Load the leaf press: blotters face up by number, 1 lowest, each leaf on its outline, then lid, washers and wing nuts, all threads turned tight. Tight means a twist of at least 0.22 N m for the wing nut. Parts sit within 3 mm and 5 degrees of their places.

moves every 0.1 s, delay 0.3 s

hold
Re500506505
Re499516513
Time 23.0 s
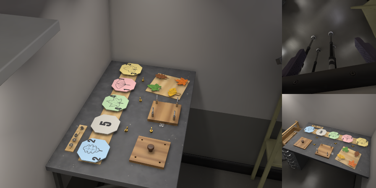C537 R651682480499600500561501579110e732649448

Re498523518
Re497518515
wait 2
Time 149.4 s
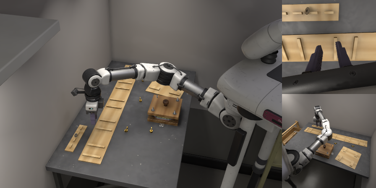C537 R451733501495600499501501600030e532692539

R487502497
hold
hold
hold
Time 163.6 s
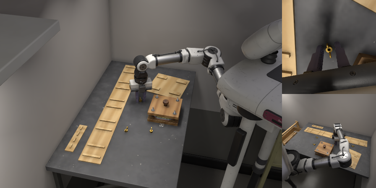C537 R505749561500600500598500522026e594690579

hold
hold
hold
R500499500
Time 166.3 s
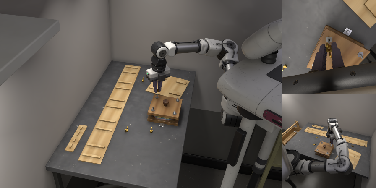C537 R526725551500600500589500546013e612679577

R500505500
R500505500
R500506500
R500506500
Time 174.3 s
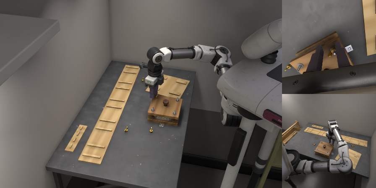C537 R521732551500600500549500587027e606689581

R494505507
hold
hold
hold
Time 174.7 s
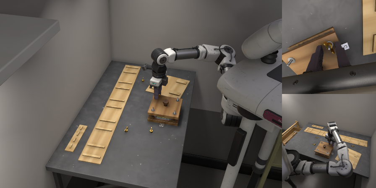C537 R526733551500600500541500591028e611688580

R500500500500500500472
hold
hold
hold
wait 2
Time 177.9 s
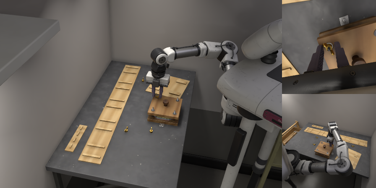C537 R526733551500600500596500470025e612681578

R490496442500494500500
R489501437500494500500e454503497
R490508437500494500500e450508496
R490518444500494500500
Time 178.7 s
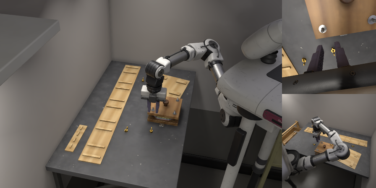C537 R520729516500600501598500482025e586677574

R500503497
hold
hold
hold
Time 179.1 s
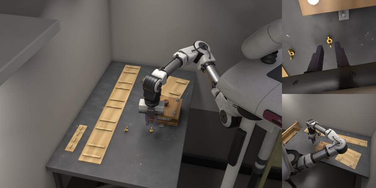C537 R517738502500600500599500487025e576678571

R500508500
R500516501
R501520501
R501520500
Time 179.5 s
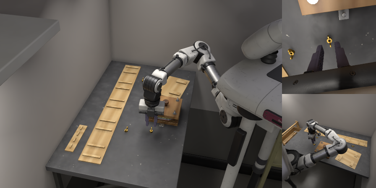C537 R517738502500600500599500487025e576679571

R500517500
R500513500500500500475
R500507500
hold
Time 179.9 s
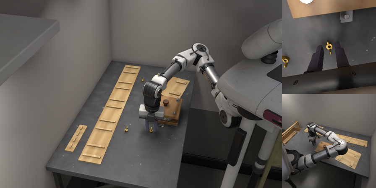C537 R518747503500600500599500487025e575682572

hold
hold
hold
R501499500
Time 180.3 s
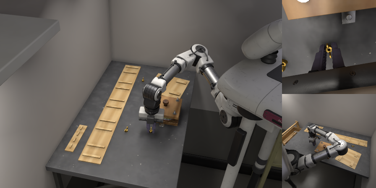C537 R517749503500600500599500487013e575684573

R501489500500499500500e503492498
R501475500e506486497
R502457501500497500500e509483497
R505447503500495500500e511482497
R511454507500489500500e515489501
R517469510500483499500
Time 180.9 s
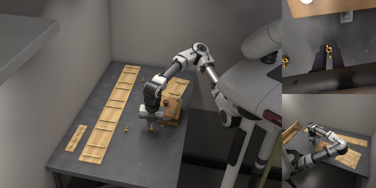C537 R518744503500600500599500488013e576681572

R523485514500475499500
R529496518500469499500
R532500520500466500500e529524515
R532501520500465500500e537513511
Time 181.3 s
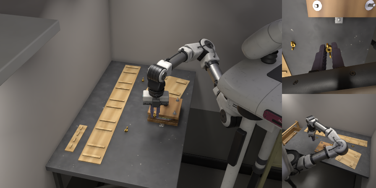C537 R521727505499600500600501499013e582677572

R531501519501465499500e541503507
R529500517501468499500e539502504
R522500513500476499500e532500501
R514500508500485499500e524495499
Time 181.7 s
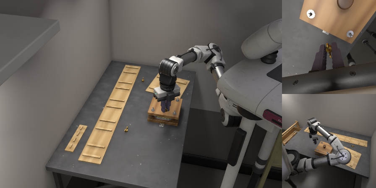C537 R535724513499600500587501550013e596685578

R507500504500492499500e513494498
R503500502e505499500
R500500501500499500500
R500500500
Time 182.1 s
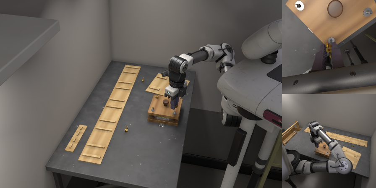C537 R544724519500600500565500576013e610685579

hold
hold
R499501500
R499503500
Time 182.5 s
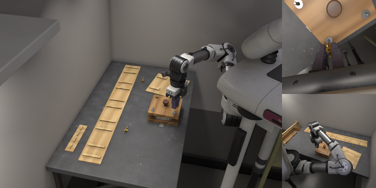C537 R545724519500600500560500580013e611684579

R499504500
R500505500
R500506500
R500506500
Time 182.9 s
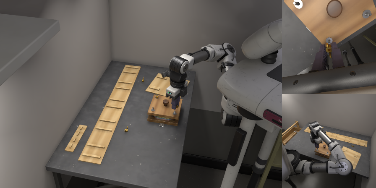C537 R545725519500600500561500580013e611685579

R500506500
R500506500
R500505500
R500505500
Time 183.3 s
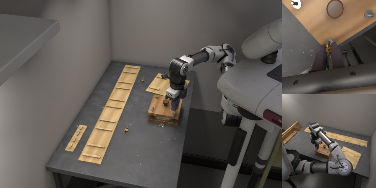C537 R545727519500600500561500580013e611686580

R500504500
R500504500
hold
R499502501
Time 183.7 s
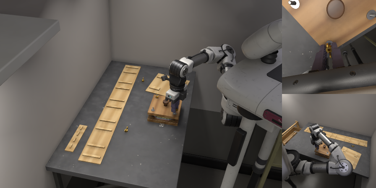C537 R545730519500600500561500580013e611687580

R499503501
R500503500
R500504500
R500505500
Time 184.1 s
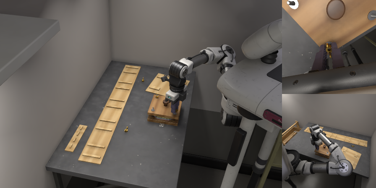C537 R545731520500600500561500580013e611688580

R500506500
R500506500
R500500500
hold
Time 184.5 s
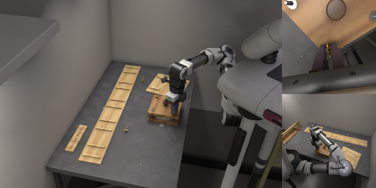C537 R545733519500600500561500580013e611689580

hold
hold
hold
hold
R500500500500503500500
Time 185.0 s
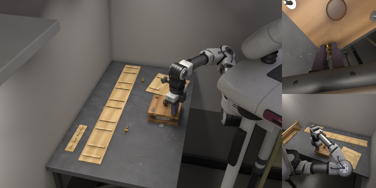C537 R545733519500600500561500580013e611689580

R500500500500519500500
R500500500500536500500
R500500500500547500500
R499500499501552501500e509479493
R499500499501555501500e506484494
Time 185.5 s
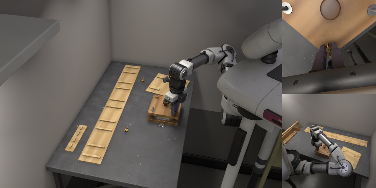C537 R545733520500600500574500567013e612687580

R499500499500552501515
R499500499500532500500
R498500499500512500500
hold
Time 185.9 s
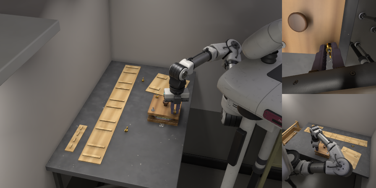C537 R546733520500600501600500496013e615678577

hold
hold
R500499499500499501500
R497495494500495500500e489508505
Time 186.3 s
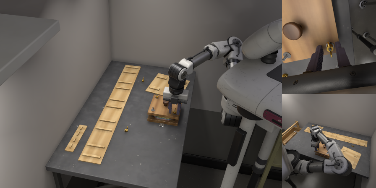C537 R545733519500600500597500476028e616674575

R494492489500492500500e477515508
R489494489500490500500e474511506
R486498492500490500500
R485500498500490500500
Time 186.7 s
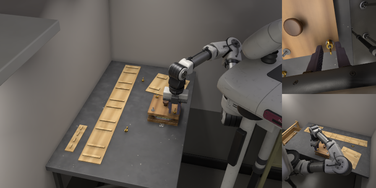C537 R544732518500600500598500481028e615675575

R485500505499491500500
R490500516499491500500
R497500523500490501500
R504500521501490501500e520504502
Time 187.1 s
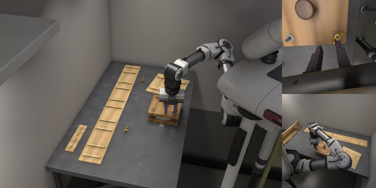C537 R540731515500600500600500494028e605678577

R511501512500490500500e520501500
R515500502500490500500
R516500495501490500500
R514501484501490499500
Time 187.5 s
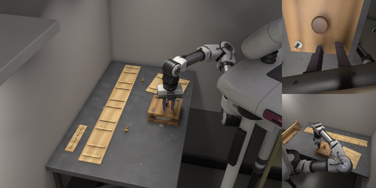C537 R538731523500600500600500510028e609682579

R509501475500490499500
R501501475499490499500
R493500482500491500500
R488500491500491500500
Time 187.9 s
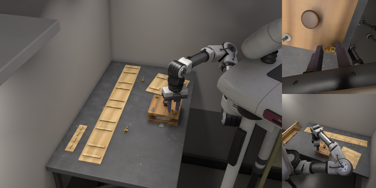C537 R544731521499600501597501523028e612684579

R484500499499490500500
R484500510499490500500
R487500519500491500500
R495500521500491501500
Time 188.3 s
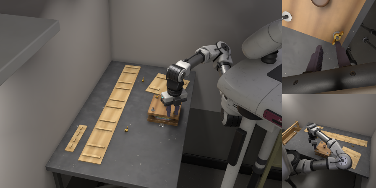C537 R541731513500600500592500538028e603682578

R505500516500490500500
R512500508500490500500
R516500502501490500500
R519500491501490500500e508500500
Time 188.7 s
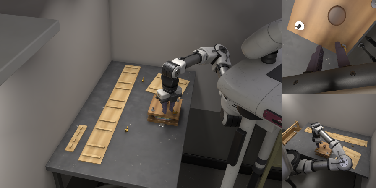C537 R537731519500600500587500549028e603687580

R519501482500491500500
R512501478500490499500
R502500481500490499500
R492500487500491500500
